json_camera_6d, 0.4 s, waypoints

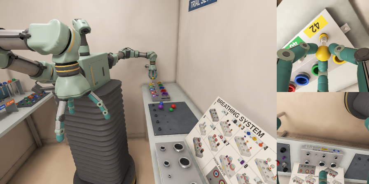R -182 87 451, 5 92 39, 31 -39 87, 142, tips 0 -82 147, 71 41 147, -71 41 147. L 159 -156 1570, 5 92 39, 14 -39 91, 21, tips 0 20 146, 16 -9 146, -16 -9 146. Base. Camera 583, -5 -92 -39
{"right": {"position": [-0.182, 0.087, 0.451], "rotation": [-0.948, -0.077, 0.308, 0.313, -0.387, 0.867], "gripper": 0.142, "thumb": [0.000, -0.082, 0.147], "index": [0.071, 0.041, 0.147], "middle": [-0.071, 0.041, 0.147]}, "left": {"position": [0.159, -0.156, 1.570], "rotation": [-0.988, -0.010, 0.152, 0.144, -0.390, 0.910], "gripper": 0.021, "thumb": [0.000, 0.020, 0.146], "index": [0.016, -0.009, 0.146], "middle": [-0.016, -0.009, 0.146]}, "base": [0.000, 0.000, 0.000]}

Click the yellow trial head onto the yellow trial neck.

{"right": {"position": [-0.182, 0.087, 0.452], "rotation": [-0.948, -0.077, 0.308, 0.313, -0.385, 0.868], "gripper": 0.142, "thumb": [0.000, -0.082, 0.147], "index": [0.071, 0.041, 0.147], "middle": [-0.071, 0.041, 0.147]}, "left": {"position": [0.159, -0.151, 1.575], "rotation": [-0.988, -0.010, 0.152, 0.144, -0.389, 0.910], "gripper": 0.007, "thumb": [0.000, 0.008, 0.141], "index": [0.002, 0.000, 0.139], "middle": [-0.003, -0.001, 0.139]}, "base": [0.000, 0.000, 0.000]}
